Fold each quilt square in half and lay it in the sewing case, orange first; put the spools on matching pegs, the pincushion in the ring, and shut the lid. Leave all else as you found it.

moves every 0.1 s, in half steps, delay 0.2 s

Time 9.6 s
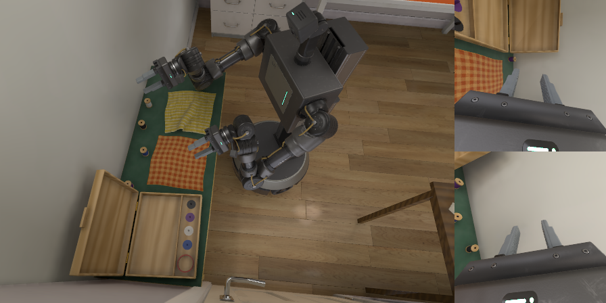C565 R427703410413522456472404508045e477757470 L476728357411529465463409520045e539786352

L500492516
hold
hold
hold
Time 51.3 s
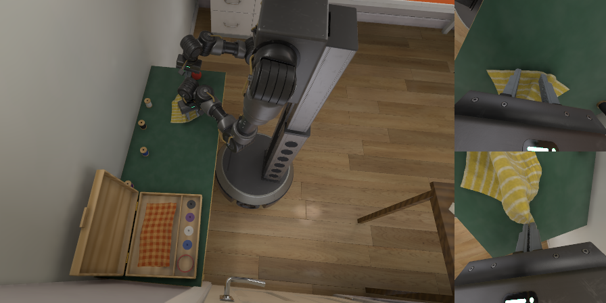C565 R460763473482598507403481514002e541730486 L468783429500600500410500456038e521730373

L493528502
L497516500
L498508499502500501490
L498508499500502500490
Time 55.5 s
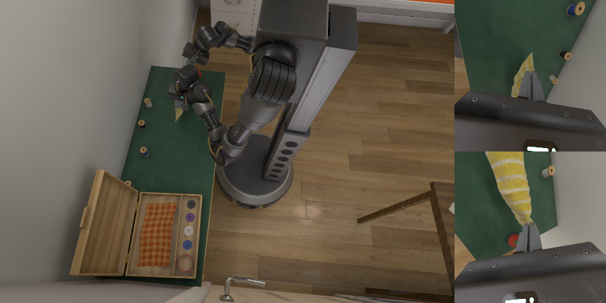C565 R461746472451587499413451509002e553731491 L456746418473596505404473507002e509727358

B501500503
B502500509
B504500519
B506500530
L500500497 B508500539
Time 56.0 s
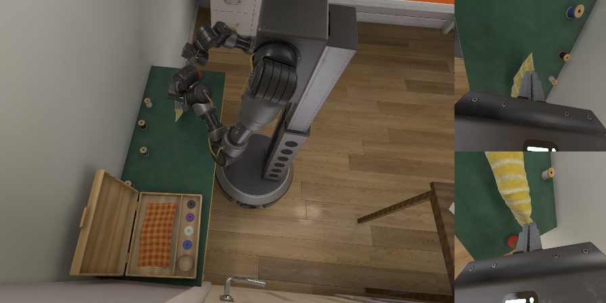C565 R460746470451587498413451507002e552731491 L456746417473596505404473506002e510727357

B510500547
L500500497 B512501555
R498500499 B514501563
B515501568
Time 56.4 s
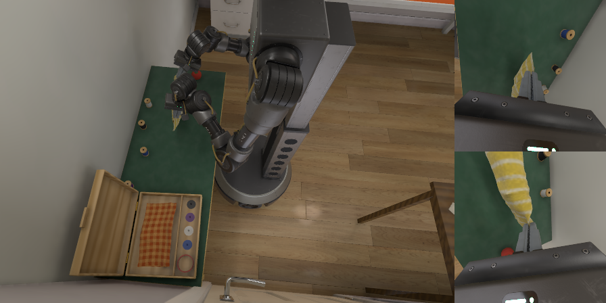C565 R451746457451587492413451497002e541731489 L454746403473596501404473494002e514727352

R500500497 B516501572
B516501577
L501500498 B517501580
L501500498499500502500 B518501582
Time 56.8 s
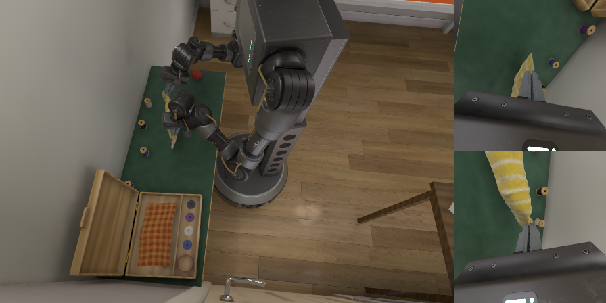C565 R440746433454587482416451479002e522731484 L454746381473596496407473474002e524727344

B518501582
B517501581
B517501579
B517501576
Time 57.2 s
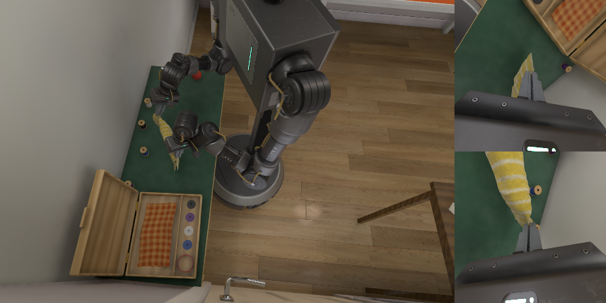C565 R434746403460587471423451459002e502731473 L461746356475596489416472452002e537727336

B516501571
R500500500 B514501566
B513501559
B511501552
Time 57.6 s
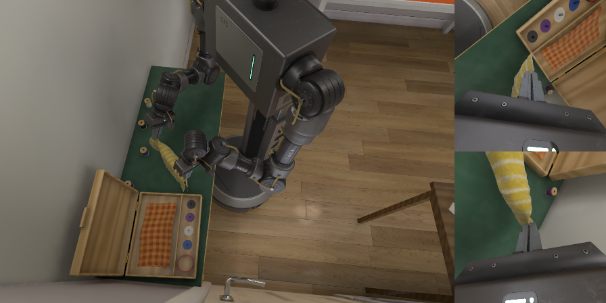C565 R435746375467587463434451443002e485731457 L472746335478596483429473435002e551727332

B509501543
B507501535
L500498503 B506501525
R499500502 B504500515
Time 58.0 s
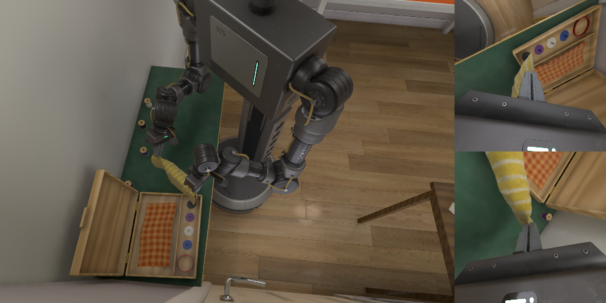C565 R440746357473587459444451433002e476731445 L482746323481596480440473425002e561727332

R497500503 L497500503 B502500506
hold
hold
L500498500
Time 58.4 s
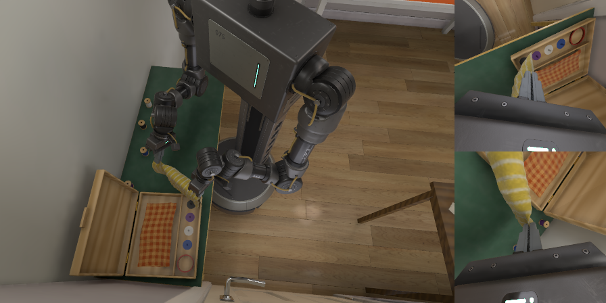C565 R441746352475587458446451431002e474731440 L484746320481596480443473423002e564727332

hold
hold
hold
hold
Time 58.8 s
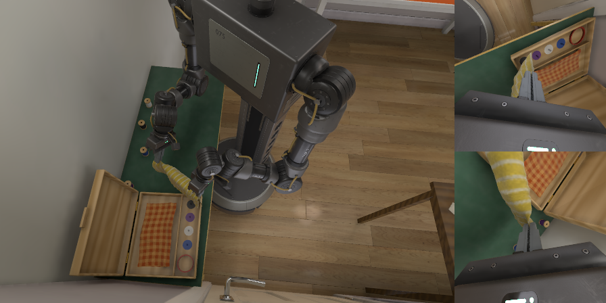C565 R441746353475587458446451431002e474731440 L484746320481596480443472423002e564727332

hold
hold
hold
hold
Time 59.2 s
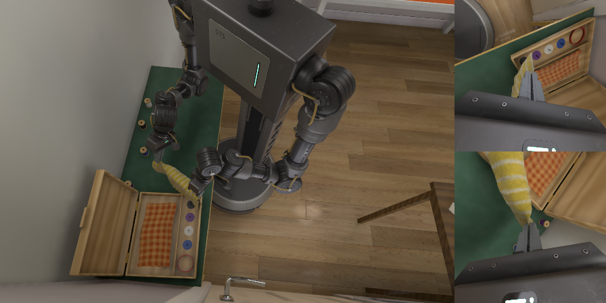C565 R441746353475587458446451431002e474731440 L484746320481596479443472423002e564727332

hold
R496500489498506499500 L484500485497506500500
R492502478497514497500 L464502465494516501500
R483504463495524496500 L442502442490524502500
R478504454495532493500 L424504428487532503500
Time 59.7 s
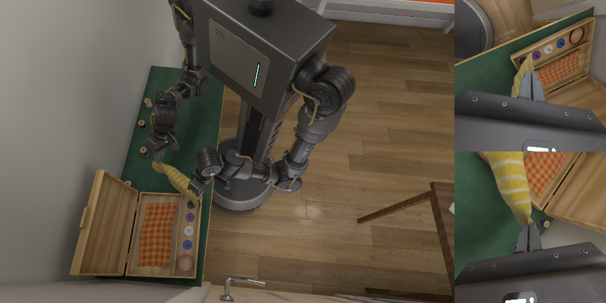C565 R441746352474587458445451432002e473731440 L483746319481596479442472424002e563727332

R475504449494536492500 L415504418485536503500
R479504447492536494500 L412504415483538502500
R479504447492536494500 L413502414482538503500
R478504448492536494500 L412502415483538505500
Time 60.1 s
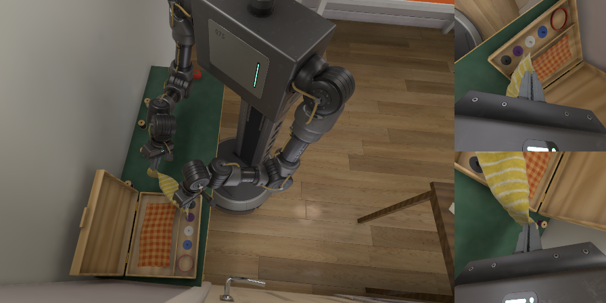C565 R437747344469586460431451447002e457729434 L469747306476594477428467439002e553726333

R478504448494538492500 L412504415483538505500
R478504448492538494500 L410504414483538505500
R479504447492536494500 L410502414483538505500
R478504448492536494500 L412502415483538505500
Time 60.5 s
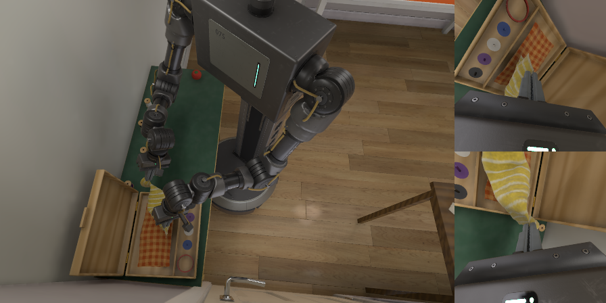C565 R432748333463586465418452468002e445724424 L452748289468591474416460464002e538721332

R480506452492536494500 L412502418482538503500e437438444
R484508456494534495500 L417504422485536503500e442430435
R486514463495528496500 L435512437487530503500e453434444
R492522472495520496500 L456524456492522504500
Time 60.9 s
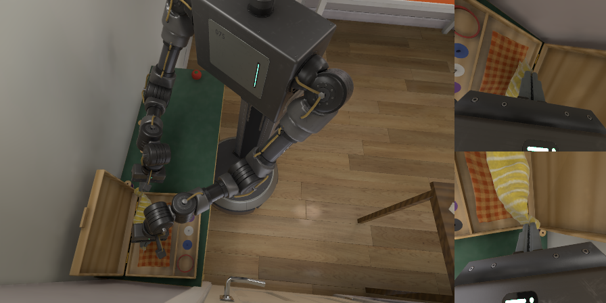C565 R428749323458586471411455493002e439718413 L434749272459587473411456491002e524711325

R501542483497510497500 L483544476
R513562493500504497500 L505560491499504502500
R530568498504500498500 L528566497503502497500
R545560498508500496500 L544560497507502495500
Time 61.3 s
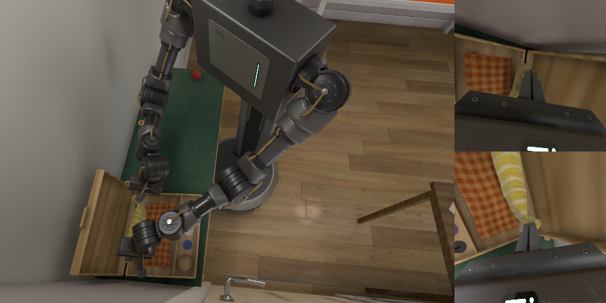C565 R426754317456586475410457508002e438714406 L425754262454585475411454508002e516700316

R557556497509502495500 L557556497509502495500
R562552497509502495500 L562556497511502493500
R562552499509502495500 L562554497511502493500
R561550501509502495500 L560552500511502493500
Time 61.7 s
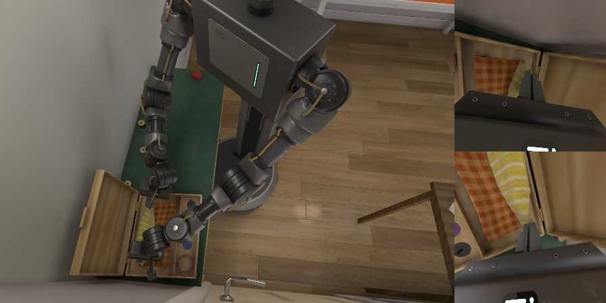C565 R434766316458588479409459507002e441714403 L432766262456587479410456507002e520702316

R560552500509502495500 L560552500511502493500
R558550498508502496500 L557548500508502494500
R551542498508502496500 L551544498508502494500
R540532499507502498513 L541536500507502495513
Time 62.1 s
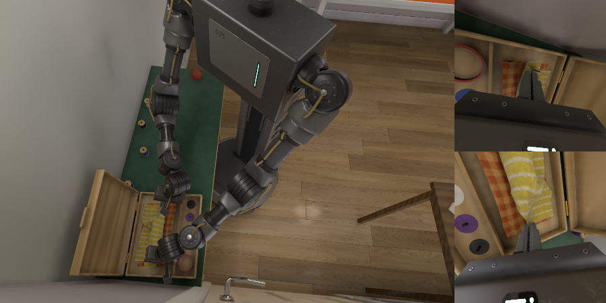C565 R446777316461591486408461505002e450714398 L444777262460590486409460505002e525706314

R523518501504502498500 L521518499
R507508501500502497500 L507506501500502500500
R499502502498502499500 L500498500498502499500
R499500502498502499500 L500498500498504499500
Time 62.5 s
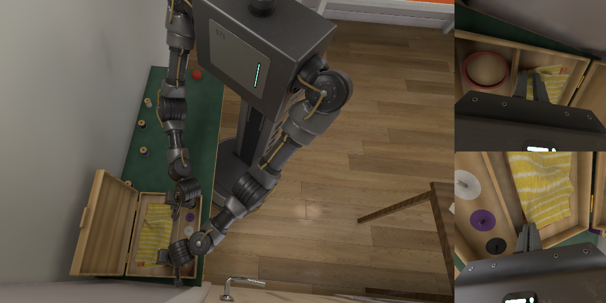C565 R454784315462592491408462505012e456713393 L452784261462592490407463505015e529707313

R500498500
R501498498500502500500
hold
hold
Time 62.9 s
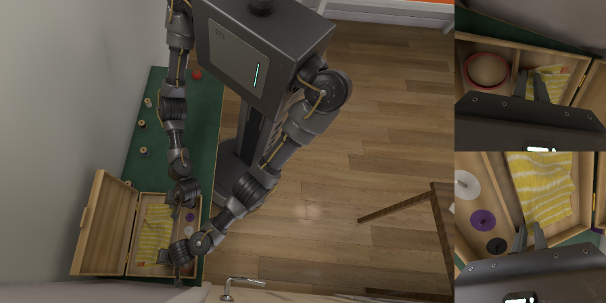C565 R454784316463592490407463506015e456713394 L452784261462592490407463507015e529707313

R499500502
hold
R502496501 L500496500
R509480502 L506482502500498500500
R515462504500498500500 L516462505
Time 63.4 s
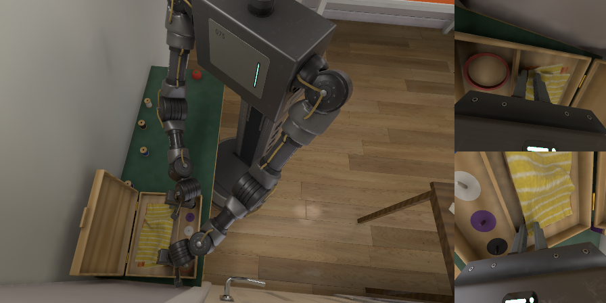C565 R454784316462592491407463507015e457713393 L452784261462592490407463507015e529707313

R520444511500496500500 L528444513502498501500
R519434518502496501533 L539434516502496501540
R514446521501492498500 L548442524503492497540e531538541
R502466520501490496500 L554460531502486494540
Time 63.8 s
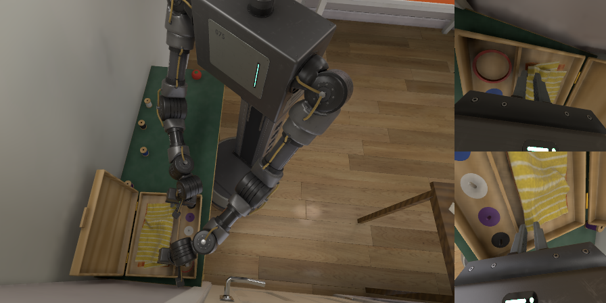C565 R456777316463592490407463506015e456714396 L455777262462592490407463506015e533712316

R494482523501484496500 L566476546505482491540
R487486525502480494500 L580484560506478489527
R483488533502478494500 L589488568504474488500
R481490536501478493500 L592490570504474488500
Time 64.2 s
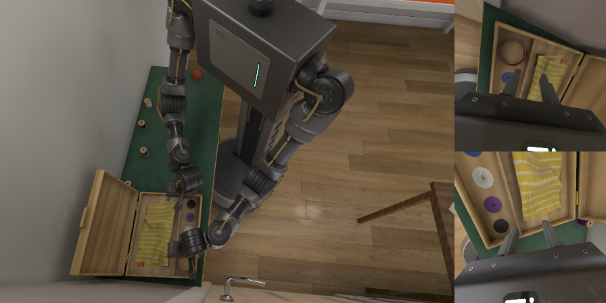C565 R458769320465593488406465499048e455718401 L466768268466593488406465497048e539720327

R481492536501478493500 L594490571504474488500
R477494535501478493500 L594490571506474487500
R477494535501478493500 L592490570506474487500
R477494535501480493500 L592490570506474487500
